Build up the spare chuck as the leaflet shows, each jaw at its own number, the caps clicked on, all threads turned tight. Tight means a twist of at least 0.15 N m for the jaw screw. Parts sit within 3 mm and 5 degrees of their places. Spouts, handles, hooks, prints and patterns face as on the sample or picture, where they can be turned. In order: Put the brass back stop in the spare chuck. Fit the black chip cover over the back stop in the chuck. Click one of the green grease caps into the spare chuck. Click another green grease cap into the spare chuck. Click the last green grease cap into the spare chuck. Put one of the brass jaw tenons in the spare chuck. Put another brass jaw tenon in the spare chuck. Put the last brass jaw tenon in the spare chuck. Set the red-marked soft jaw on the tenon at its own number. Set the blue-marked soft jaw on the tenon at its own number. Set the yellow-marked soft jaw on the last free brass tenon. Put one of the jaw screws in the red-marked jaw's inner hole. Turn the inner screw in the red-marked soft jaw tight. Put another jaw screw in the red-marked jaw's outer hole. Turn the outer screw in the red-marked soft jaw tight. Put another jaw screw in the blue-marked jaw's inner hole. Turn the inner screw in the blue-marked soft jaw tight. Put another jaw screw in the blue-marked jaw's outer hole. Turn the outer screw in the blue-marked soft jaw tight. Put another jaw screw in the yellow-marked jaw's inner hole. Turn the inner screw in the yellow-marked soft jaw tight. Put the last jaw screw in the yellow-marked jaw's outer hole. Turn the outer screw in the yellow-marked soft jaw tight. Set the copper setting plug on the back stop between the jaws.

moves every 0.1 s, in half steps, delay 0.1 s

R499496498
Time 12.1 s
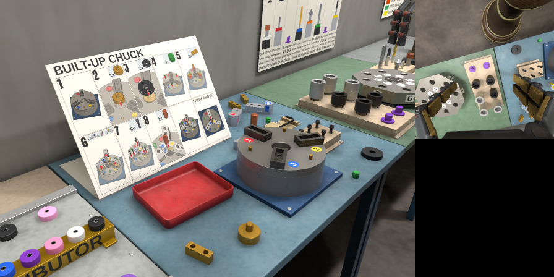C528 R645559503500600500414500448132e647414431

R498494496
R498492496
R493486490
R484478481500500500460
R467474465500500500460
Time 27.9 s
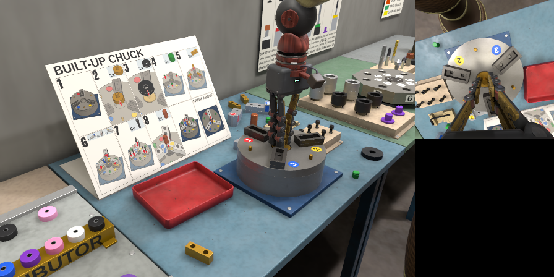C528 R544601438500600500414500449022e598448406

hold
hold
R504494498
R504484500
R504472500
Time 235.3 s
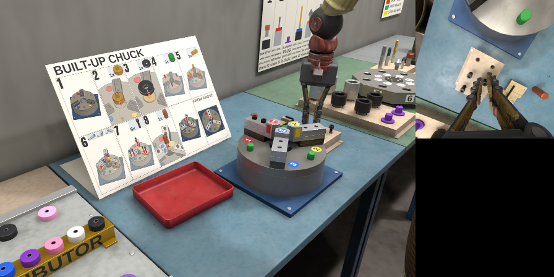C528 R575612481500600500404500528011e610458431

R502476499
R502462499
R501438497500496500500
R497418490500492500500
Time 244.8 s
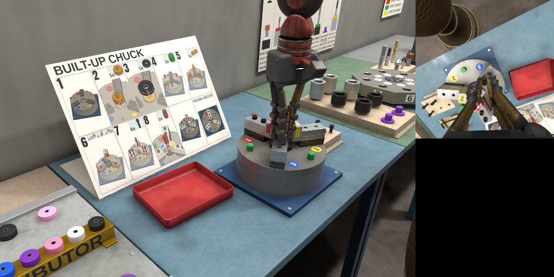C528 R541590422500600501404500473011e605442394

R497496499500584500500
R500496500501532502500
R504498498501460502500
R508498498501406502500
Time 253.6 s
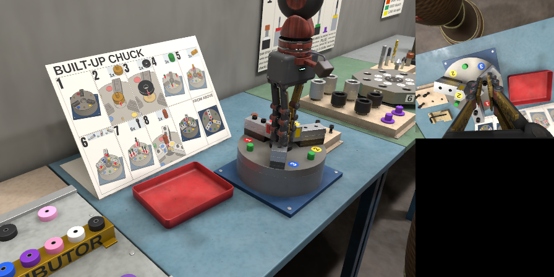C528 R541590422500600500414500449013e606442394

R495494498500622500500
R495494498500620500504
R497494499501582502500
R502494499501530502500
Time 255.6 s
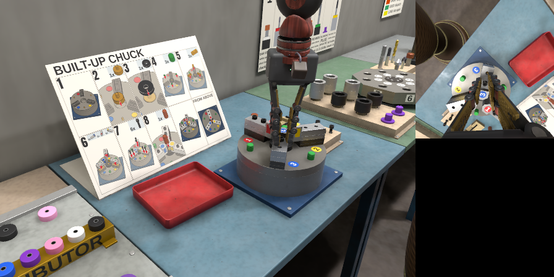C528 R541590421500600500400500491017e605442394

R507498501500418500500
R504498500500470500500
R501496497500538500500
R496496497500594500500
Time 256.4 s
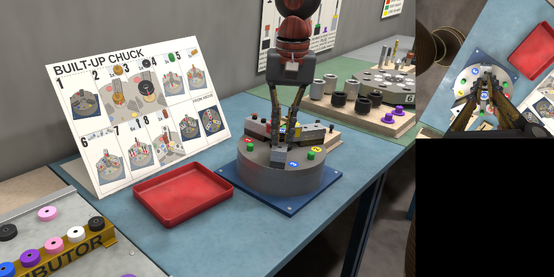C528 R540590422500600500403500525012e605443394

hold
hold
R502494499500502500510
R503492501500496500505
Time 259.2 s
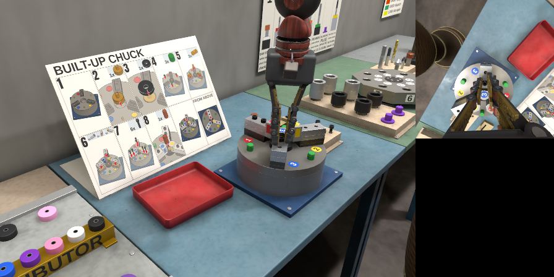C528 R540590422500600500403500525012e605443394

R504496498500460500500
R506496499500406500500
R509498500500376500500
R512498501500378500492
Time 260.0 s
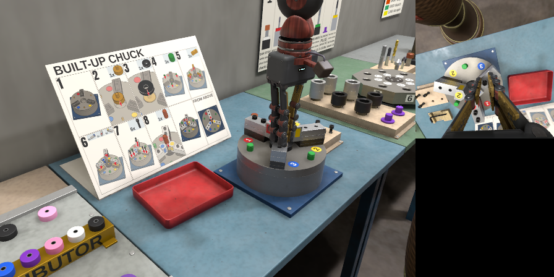C528 R541590422500600500414500449017e605442394

R496494497501622502500
R495494498501620502504
R497494499499582503500
R499492498498530501500
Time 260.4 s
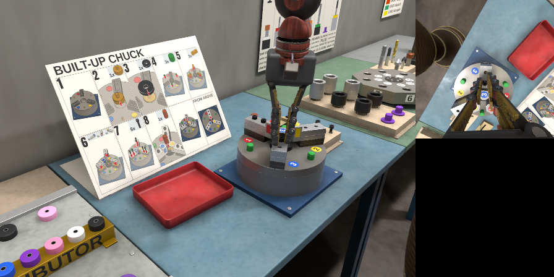C528 R540590422500600500403500525012e605443394

R504494498500460500500
R507494497501406502500
R510496497501376502500
R510498502500380500492
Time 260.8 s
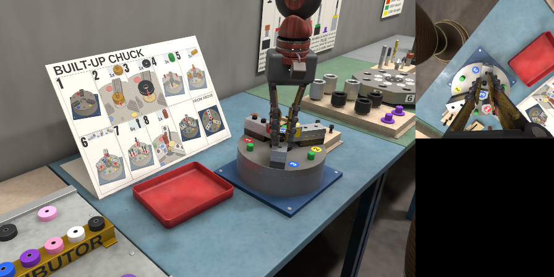C528 R541590421500600500400500491017e605443394

R508500503500418500500
R503498501500470500500
R501496497500538500500
R496494497500594500500
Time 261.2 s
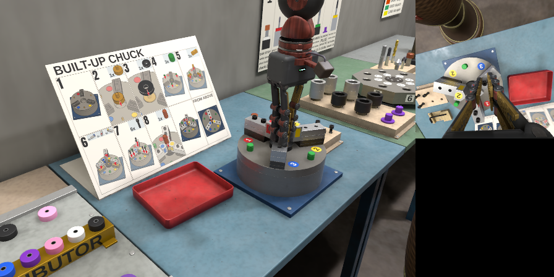C528 R541590422500600500414500449013e606442394

R495494498500624500500
R495494498500622500504
R497492499500582500500
R500492500499530503500
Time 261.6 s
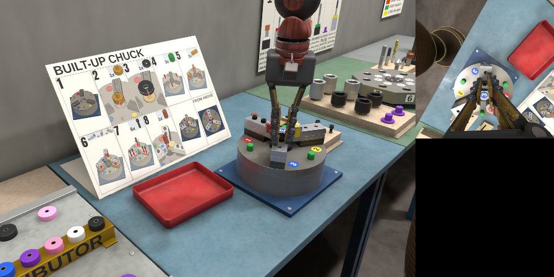C528 R540590422501600500403501525013e605443394

R504494498499460503500
R508494498501406502500
R511498499502376499500
R509500500500378500492
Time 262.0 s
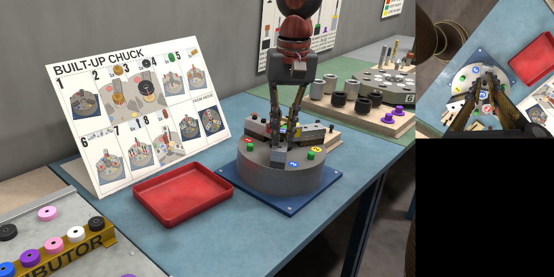C528 R541590422500600500400500491017e605442394

R507500501500418500500
R504498500500470500500
R502496499500540500500
R496494497500594500500
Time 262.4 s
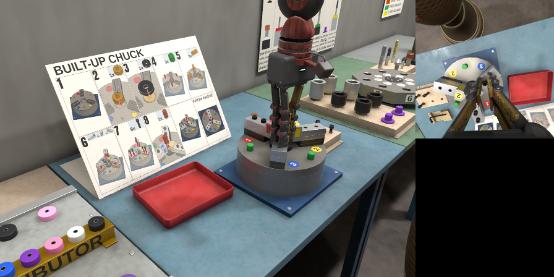C528 R541590422500600500414500449013e606442394

R495494498500624500500
R495494498500620500504
R497492499501582502500
R499492498501530502500
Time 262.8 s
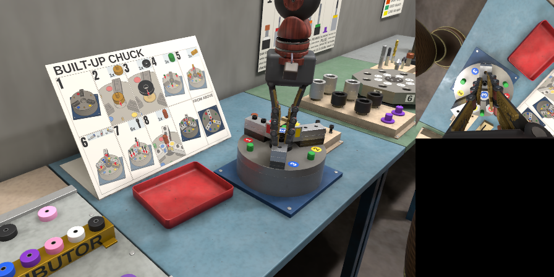C528 R540590422501600500403501525013e605443394

R504492498501460502500
R508494498500406500500
R508494498500376500500
R509496500498378501492
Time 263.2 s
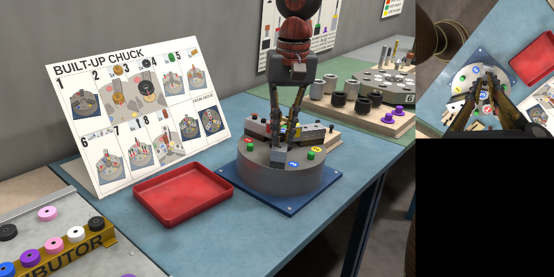C528 R541590422500600501400500491016e605443394

R506496499498418501500
R504498500500470500500
R500496500500540500500
R496496497500594500500
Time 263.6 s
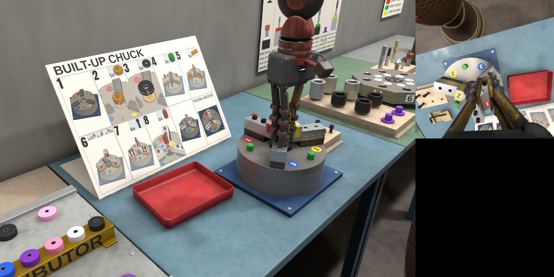C528 R542590422500600500414500449013e605442394

R495496498500624500500
R495496498501620502500
R497494499501580502496
hold
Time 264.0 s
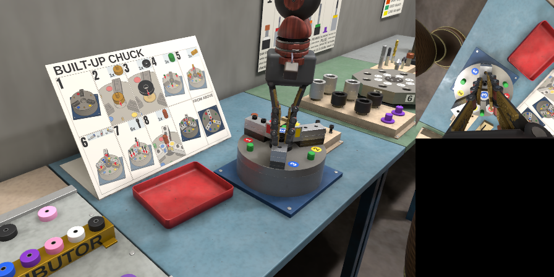C528 R540590422500600500403500525012e605443394

hold
hold
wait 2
R503494501500504500510
R503492501500498500505
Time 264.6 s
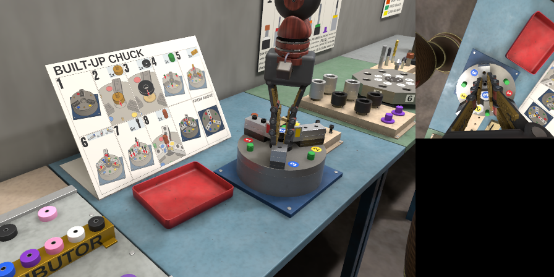C528 R540590422500600500405500530012e605443394

R504494500500456500500
R507496501501406502500
R511500499500378500500
R509498500500378500491
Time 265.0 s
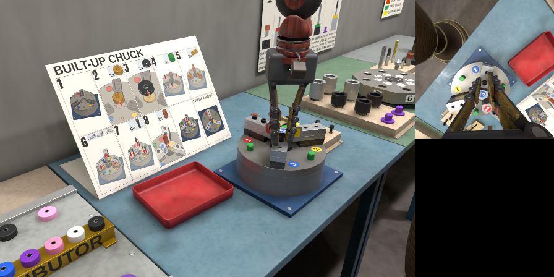C528 R541590422500600501400500491017e605442394

R507498501500418500500
R504498500500470500500
R499498498500540500500
R496498497500594500500
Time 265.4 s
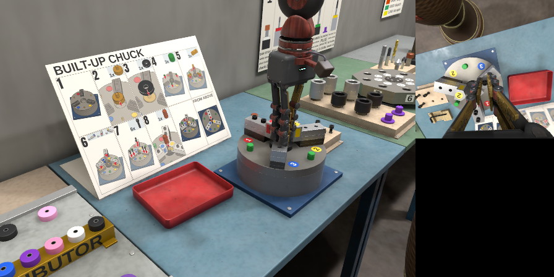C528 R541590422500600500414500449013e606442394

R495496498500624500496
R496496500500622500510
R498496501501582502505
R500496500501530502500
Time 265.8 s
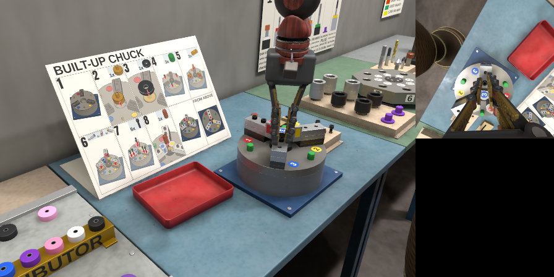C528 R540590422501600500403500525012e605443394

R504496500501460502500
R508498498500406500500
R511498499500376500500
R509498500500378500492
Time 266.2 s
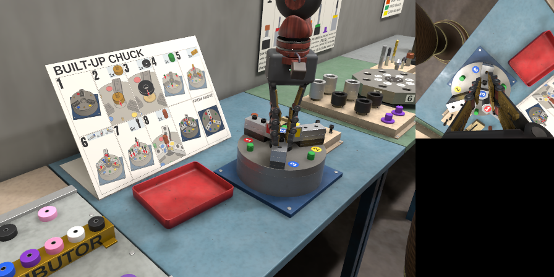C528 R541590422500600500400500491018e605443394

R507496501500418500500
R504498500500470500500
R499496498500540500500
R496496497500594500500
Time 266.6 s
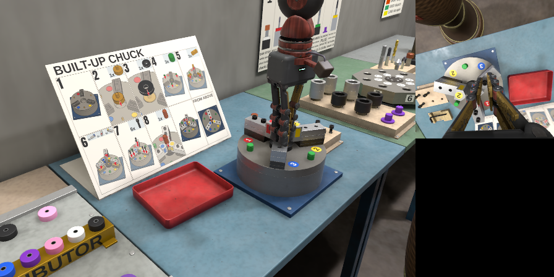C528 R541590422500600500414500449012e606442394

R495496498500622500497
R495496498500620500505
R497494499501582502500
R500494500501530502500
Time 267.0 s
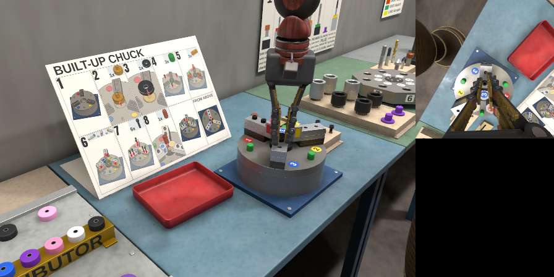C528 R540590422501600500403501525012e604443394

R504494498499460503500
R508498498498406501500
R511500499500378500500
R510500502500380500492
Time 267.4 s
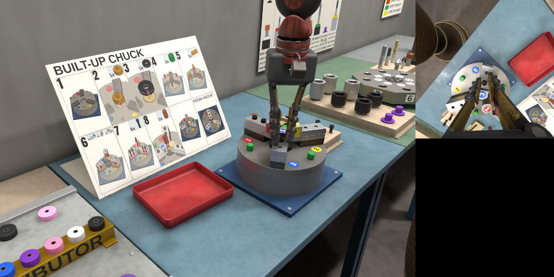C528 R541590422500600500400500490017e605443394

R507496501500418500500
R504496500500470500500
R501496497500538500500
R498496496500594500500
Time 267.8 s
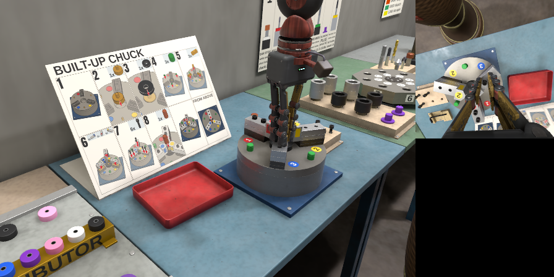C528 R541590422500600500414500449014e605442394

R495496498501624502500
R495496498501622502506
R497494499501582502500
R499494498498530501500
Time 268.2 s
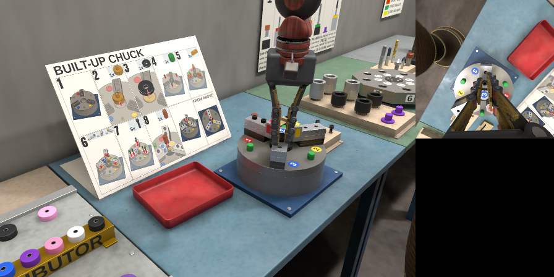C528 R540590422500600501403500525011e605443394

R504496498498460501500
R508498498500406500500
R511500499501376502500
R509498500501378502492
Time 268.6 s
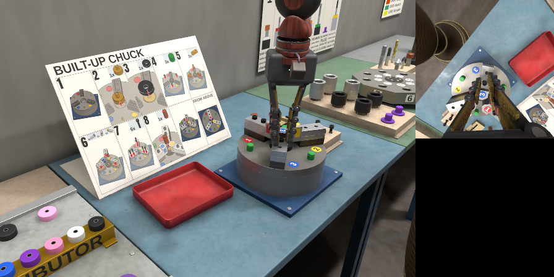C528 R540590422500600500400500491018e605443394

R507498501500418500500
R504496500500470500500
R500496500500540500500
R497496499500594500500
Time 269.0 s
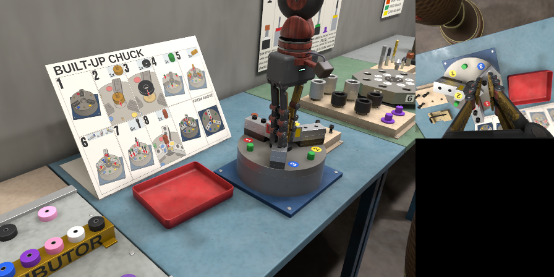C528 R541590422500600500414500449014e605442394

R495496498500624500500
R495494498500620500505
R497494499501582502500
R500494500501530502500
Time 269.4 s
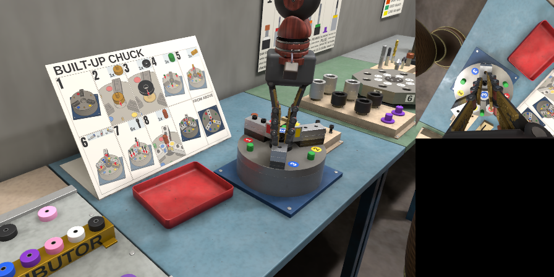C528 R540590422501600500403501525012e605443394

R504494498501460502500
R508496498500406500500
R511498499500378500500
R510500502500380500492
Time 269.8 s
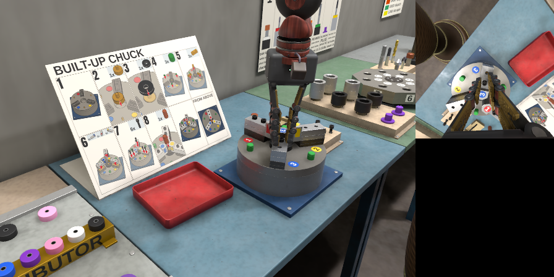C528 R541590422500600500400500491017e605443394

R507498501500418500500
R504498500500468500500
R499496498500538500500
R496496497500594500500
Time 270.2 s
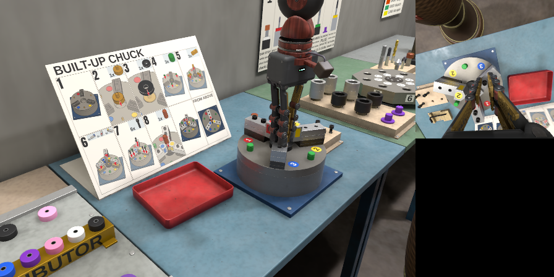C528 R541590422500600500414500448014e605442394

R495496498500624500500
R495494498498622501504
R497494499499584503500
R499494498501530502500
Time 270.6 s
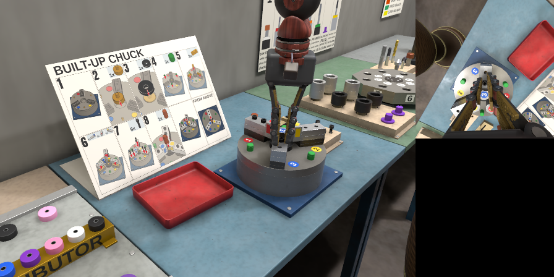C528 R540590422500600500403500525012e605443394

R504494498501460502500
R508498498500406500500
R511500499500378500500
R510498502500380500492
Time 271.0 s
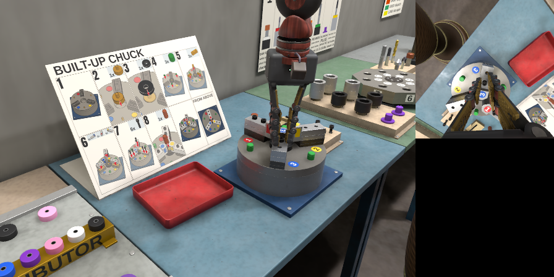C528 R541590422500600500400500491017e605443394

R507496501500418500500
R504496500500470500500
R501498497500538500500
R496496497500592500500
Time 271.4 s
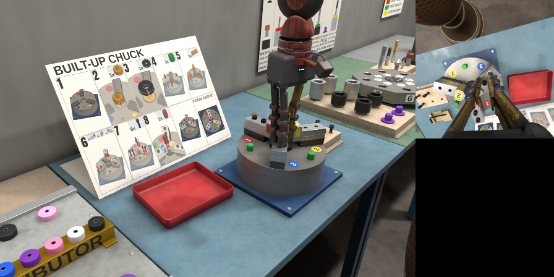C528 R541590422500600500414500449016e605442394

R495496498500622500500
R495494498500622500500
R497494499501580502500
R500494500501534502500
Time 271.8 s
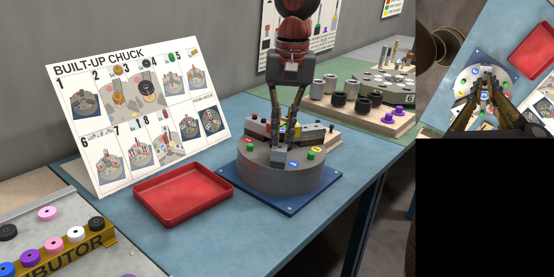C528 R540590422501600500403501525012e605443394

R502494499
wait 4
R501492497
hold
hold
R502492499500502500510
R503492501500496500505
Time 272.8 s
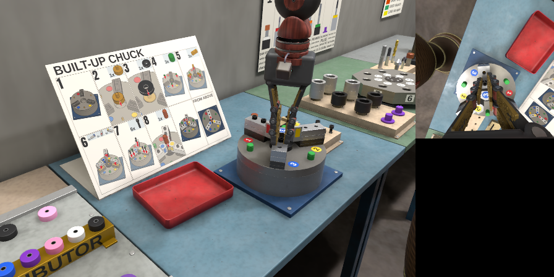C528 R540590422500600500405500531012e605443394

R504492500500454500500
R507492501498406501500
R509494500498378501500
R510498502500380500484
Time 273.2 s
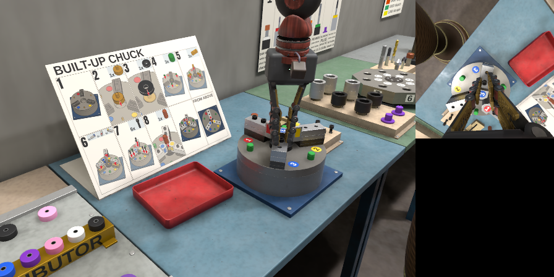C528 R540590422500600500400500491017e605442394

R509500500500418500500
R504498500500470500500
R499498498500538500500
R496498497500594500500
